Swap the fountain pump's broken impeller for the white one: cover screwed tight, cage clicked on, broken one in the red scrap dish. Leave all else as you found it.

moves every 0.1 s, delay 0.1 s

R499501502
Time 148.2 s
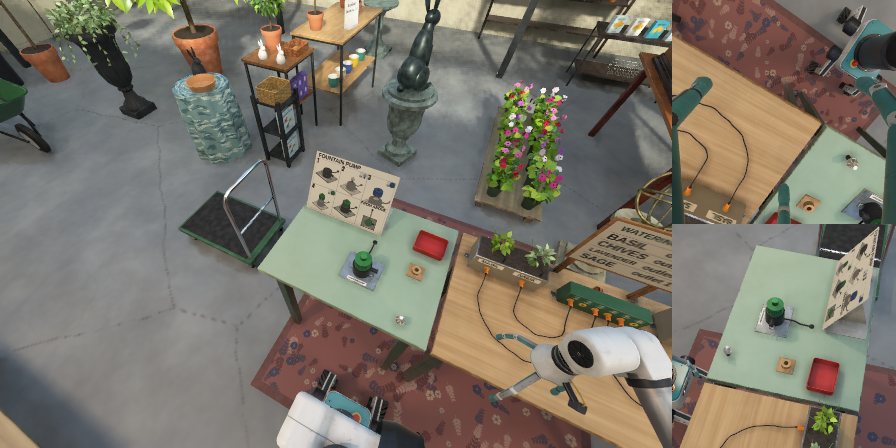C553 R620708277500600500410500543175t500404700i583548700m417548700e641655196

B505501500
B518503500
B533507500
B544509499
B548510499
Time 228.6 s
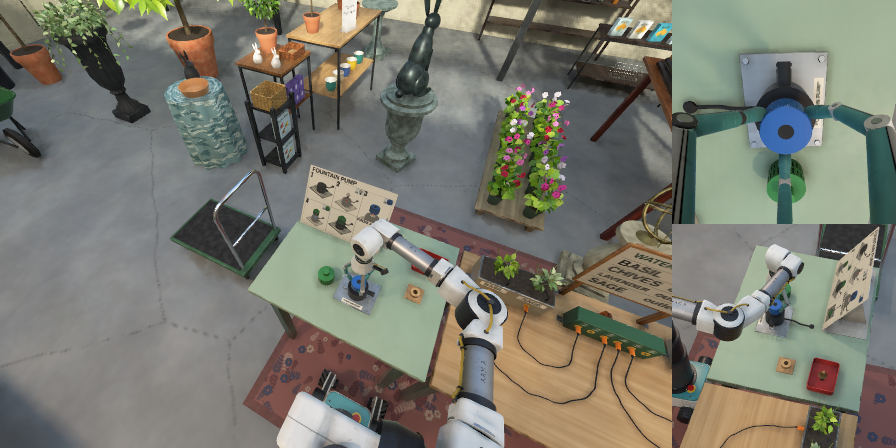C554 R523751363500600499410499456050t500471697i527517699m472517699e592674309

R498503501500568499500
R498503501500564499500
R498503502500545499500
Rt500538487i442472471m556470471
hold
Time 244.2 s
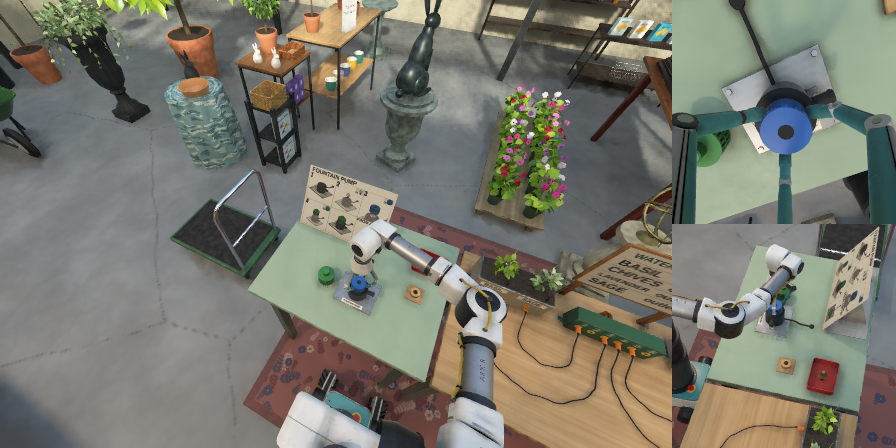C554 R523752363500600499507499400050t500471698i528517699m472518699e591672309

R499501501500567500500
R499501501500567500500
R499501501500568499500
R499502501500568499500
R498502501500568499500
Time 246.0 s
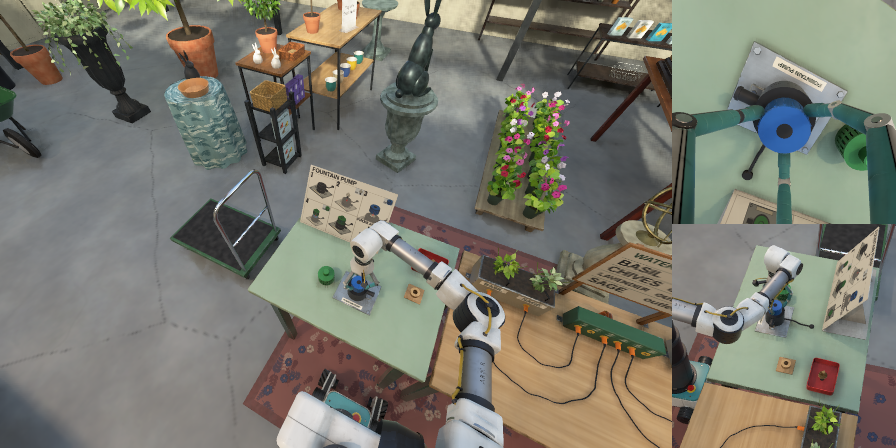C554 R523752363499600500413500550055t500467699i530516700m470517699e592677308

Rt500499500i502502500m498502500
R500502502t500496500i504503500m496502500
Rt500495501
hold
hold
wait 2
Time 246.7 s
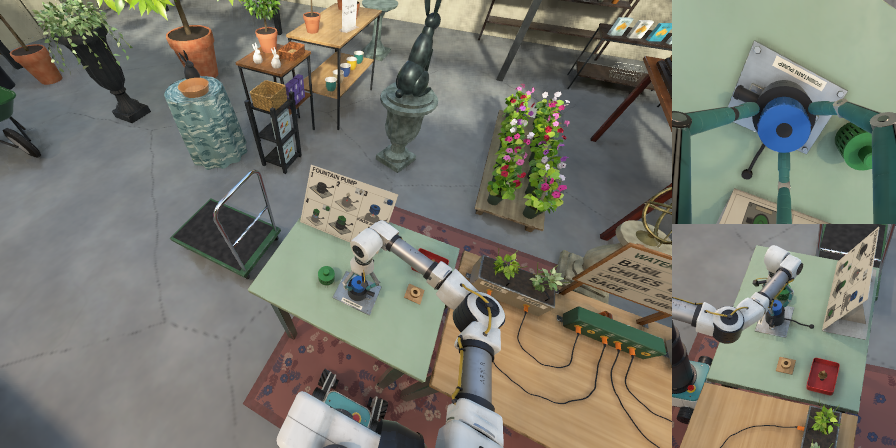C554 R523753363500600500413500549066t500461699i534519699m466520699e592677308

R499502502500488500500
R500502502500467500500
R500501502500448500500
R500501502500438499500
R499502503500436499500
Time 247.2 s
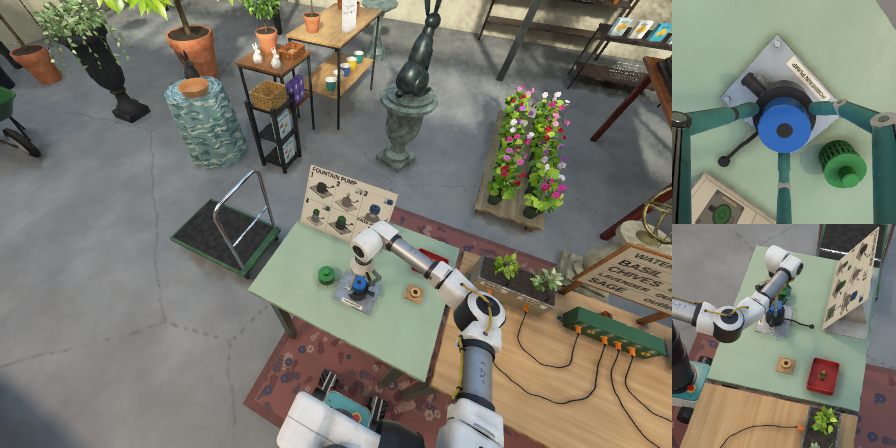C554 R523753363500600500400500510066t500461699i534519699m466519699e592676308

R499502503500435500500
R499502503499435500500
R499501502499435500500
R499502502500435500500
R498501502500435500500
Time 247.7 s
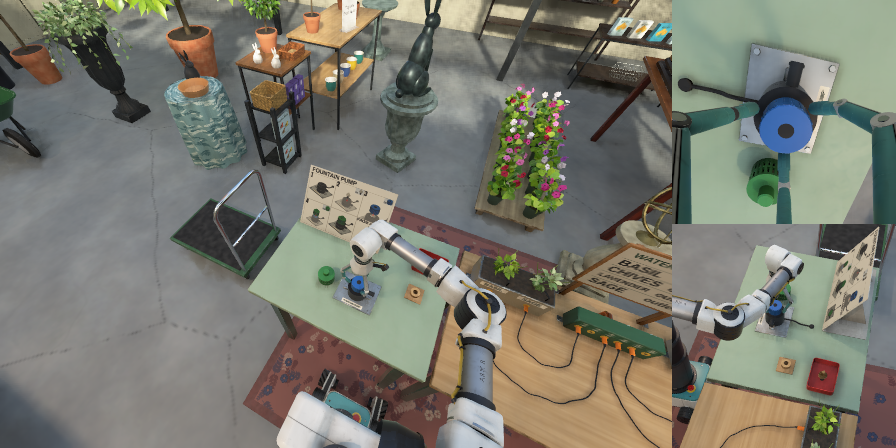C554 R523753363500600499437500422066t500461699i534519699m466519699e592673309

R499501502500434500500
R499501502500434500500
R499502502500435500500
R498502501500435500500
R498502501500435500500
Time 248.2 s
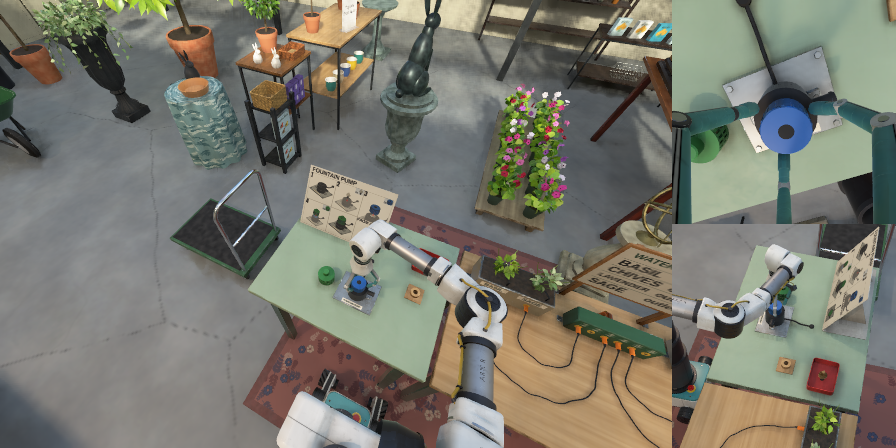C554 R523753363501600500532500405066t500461699i534519699m466519699e592671310

R499502501500434500500
R499502501499435500500
R500501501499435500500
R499501501500435500500
R499501501500434501500
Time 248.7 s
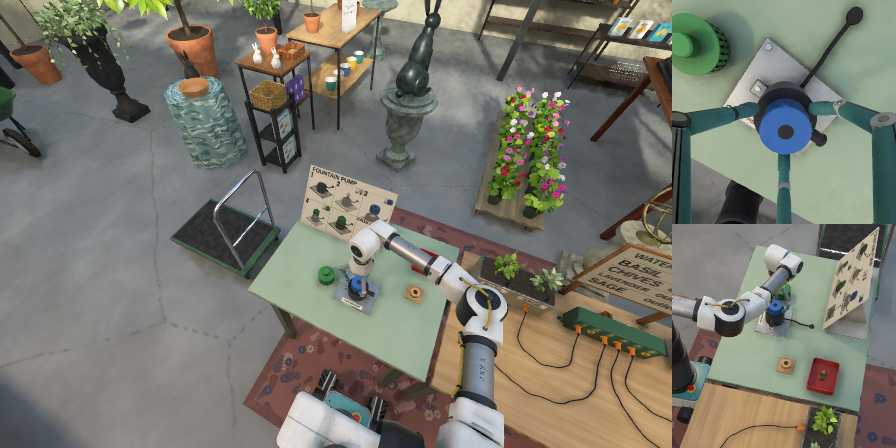C554 R522753363501600500597499476066t500461699i534519699m466519699e591669310

R500502501500435501500
R500502501499435500500
R500502501500435500500
R500502501500434500500
R500502501500446500500
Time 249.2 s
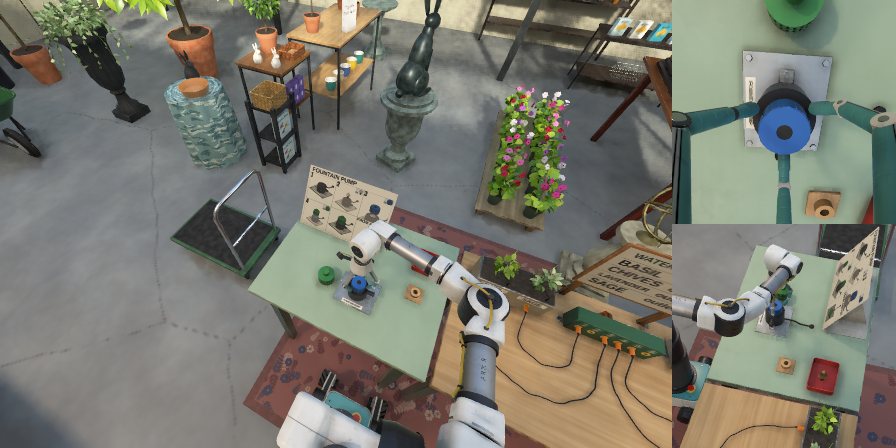C554 R522753363500600500573500569066t500461699i534519699m466519699e592668310

R500502501500468500500
hold
R499501502
hold
hold
hold
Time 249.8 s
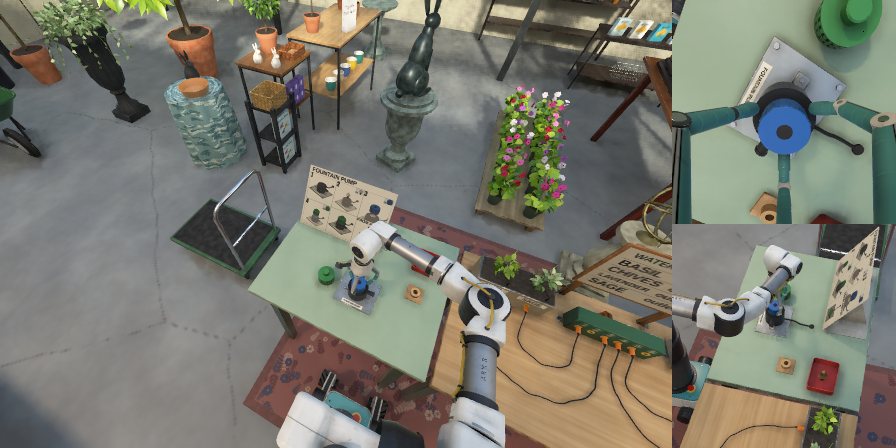C554 R522753363500600500542500591066t500461699i534519699m466519699e592668310

Rt500502500i498499500m502499500
Rt500505500i496498500m504498500
hold
Rt500505500i496498500m503498500
Rt500504500i496498500m499500500
Rt500505500i496498500
Rt500499500i500500501
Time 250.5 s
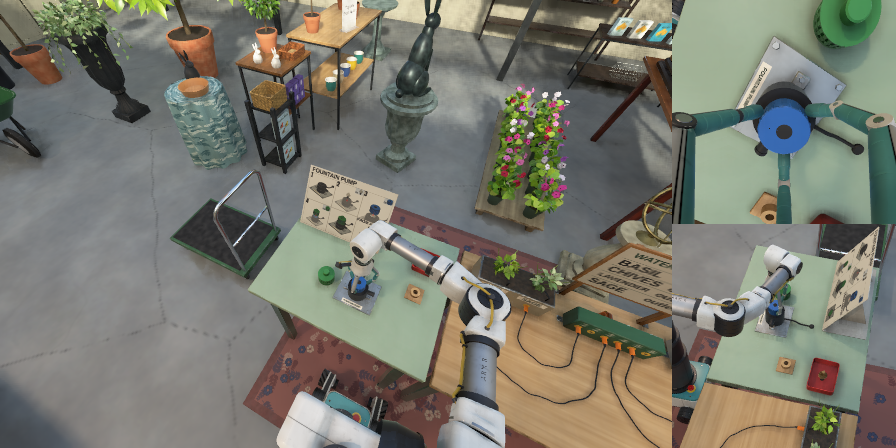C554 R522752363500600500542500591056t500467699i529517699m468518699e592668310

Rt500516496i480488494m521488495
Rt500532489i460476483m541476485
Rt500545482i445468471m555468473
R500502502500503500500i446470472
R500501502500522500500
R500501503500543500500t500542484
R499501503499558500500t500541484
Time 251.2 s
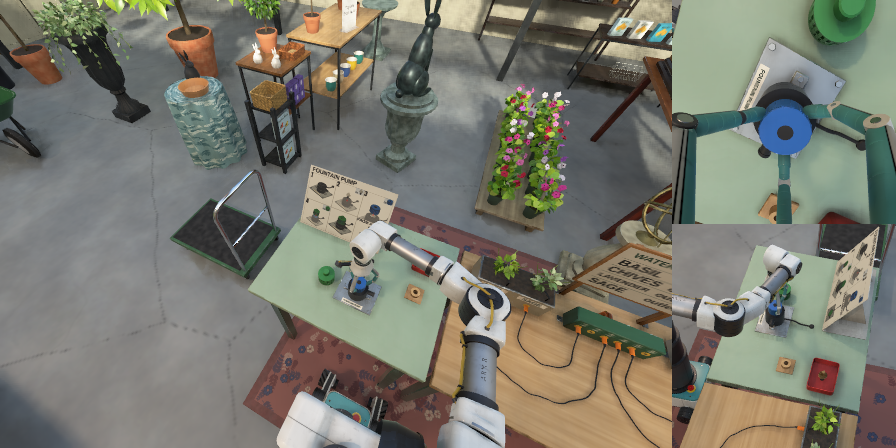C554 R522753362500600501554500584050t500471698i527515699m471517698e593668310

R499501503499563500500
R500501503500565500500
R500501503500565500500
R500501502500565500500
R500501502500565500500
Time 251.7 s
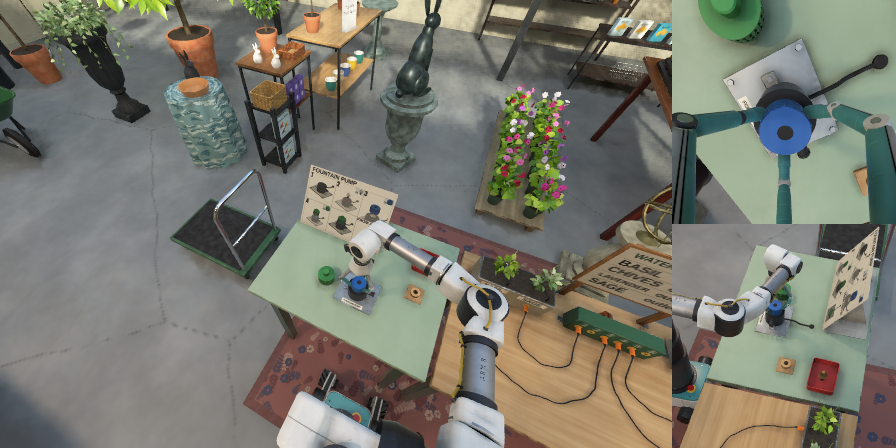C554 R522753363500600500600500503050t500471698i527516699m471517699e592669310

R500501502500565500500
R500501502500565500500
R500501502500565500500
R500501502500565500500t500541485i445470471
R500501501500564500500
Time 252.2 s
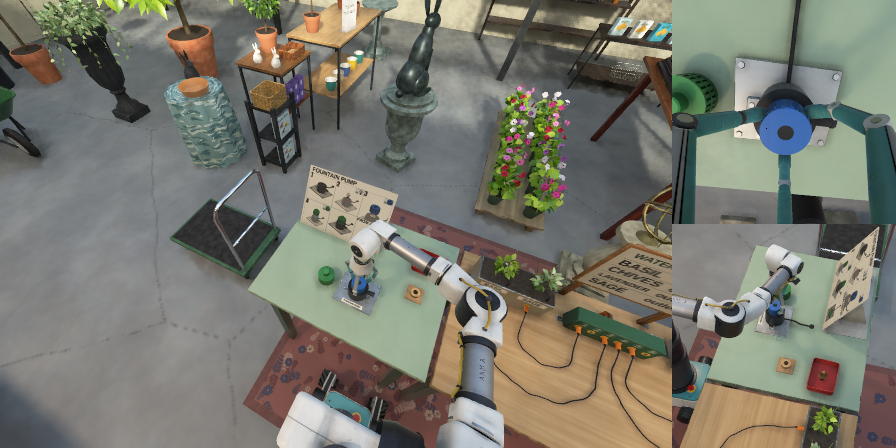C554 R523753363501600500557499418050t500471698i527516699m471518699e591671310

R499501501500563500500
R499501501500554500500
R499501501500545500500
R499501501501537500500
R499501501501535500500i444472472
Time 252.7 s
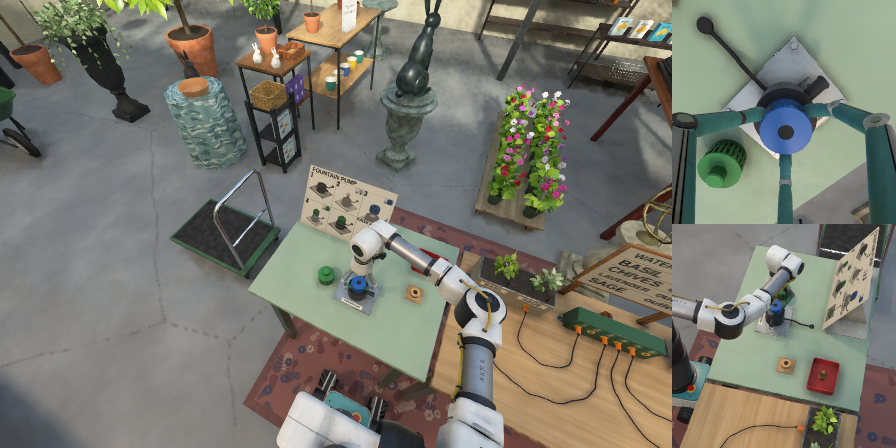C554 R523753363500600499472499404050t500471698i529514699m473519698e592673309

R499501501500534499500i443474472m550466474
R499501501500533500500
R499501502500523500500t500541485i441476472m549464474
R500501501500513500500i438480471m544461475
Ri436483470m542457474
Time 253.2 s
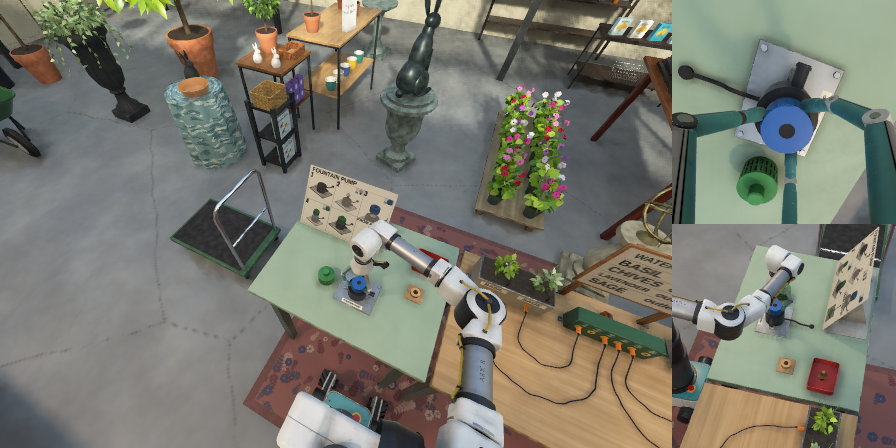C554 R523753363500600499438500421050t500471698i532509699m478523698e592673309

Ri435484470m542455474
Ri435486470m541454474
Rt500531490i449484479m537467481
Rt500511497i482496496m512487496
R499500501t500499500i501500500m500501500
Rt500499500i501501500m499501500
Rt500499500i501502500m498501500
Rt500499500i501502500m498500500
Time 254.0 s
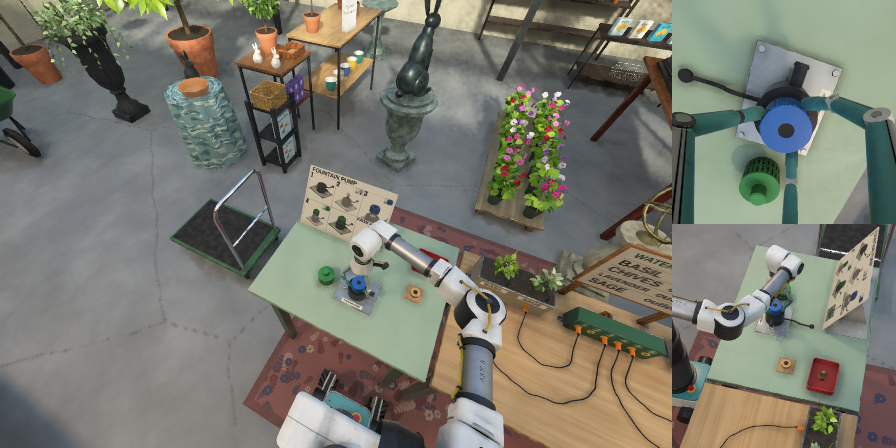C554 R523753363500600500437500423055t500468698i534509699m476525698e592673309

Rt500495500i503505500m494501500
Rt500487501i506510500m488501501
Rt500482501i510513500m483502501
Ri508511501m486501501
Rm492500500
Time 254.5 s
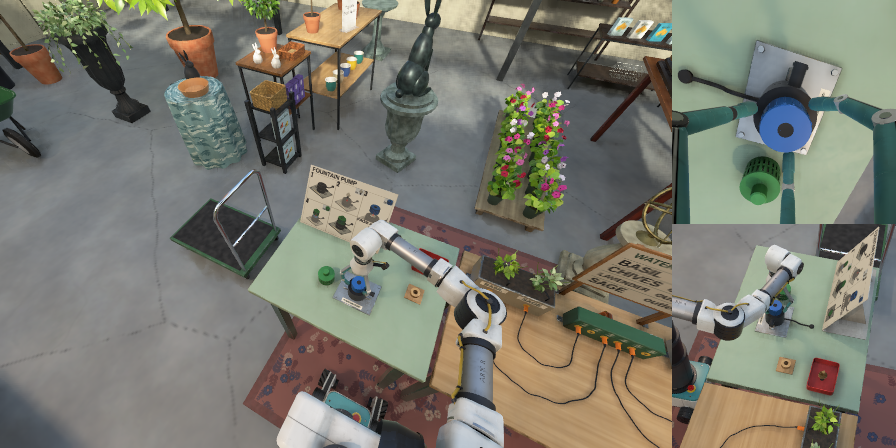C554 R523753363500600500436500423076t500455699i540519699m464526699e592673309

Ri501503500
hold
Rt500500501m499500500
R499501502
R499495502
R499486502
R496474504
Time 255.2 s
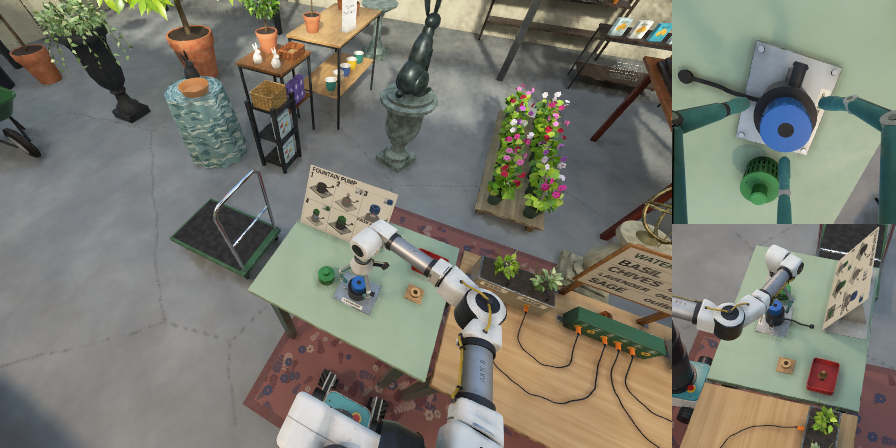C554 R523752363500600499436500423090t500449700i545526699m456526699e592673309

R490466507
R475473514
R460485521
R450497526
R447502528
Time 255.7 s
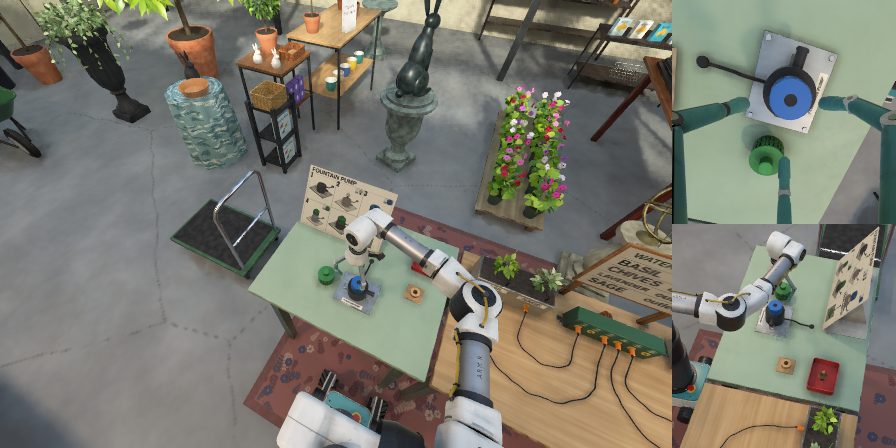C554 R515741367500600499436500423090t500449700i545526699m456526699e585667313

R447504527
R450507526
R461514521
R474521515
R487522508
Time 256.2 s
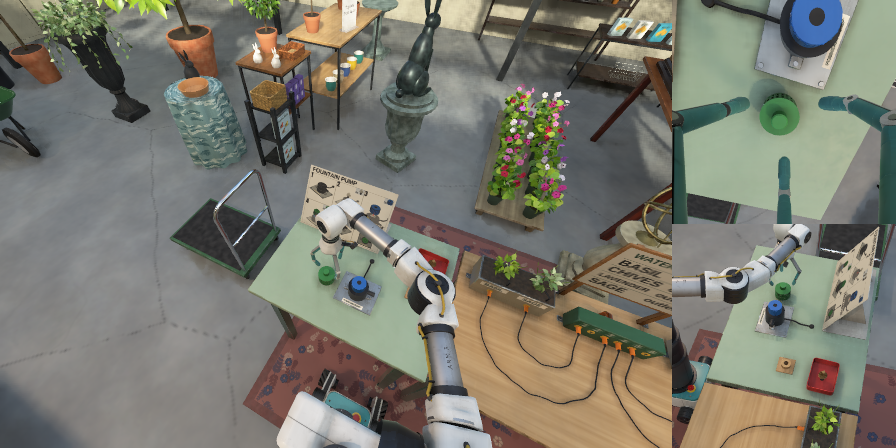C554 R494742377500600499436499423090t500449700i545526699m456526699e560667319

R494518504
R499511502
hold
hold
hold
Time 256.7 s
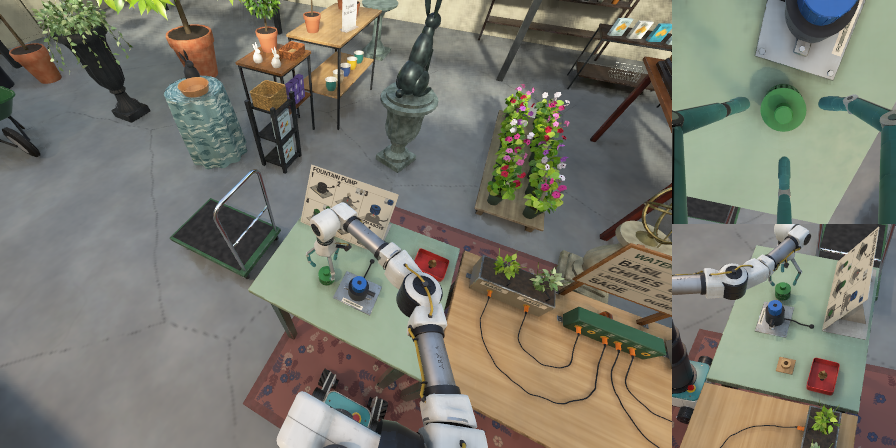C554 R491749379500600499436500423090t500449700i545526699m456526699e555670319

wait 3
R501501502
hold
hold
R500508502t500502499i497498500m503498500
R499517502t500510499i487493499m512492499
R498529503t500503500i495498500m504497500
